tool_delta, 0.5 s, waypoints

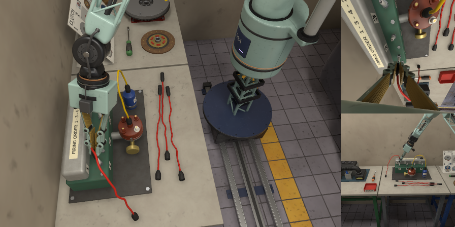R -250 790 377, -12 89 -44, 97 2 -23, 10. Base. Camera 991, 0 84 54, 100 0 0

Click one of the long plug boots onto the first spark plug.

R509500519500500500490 B500501500
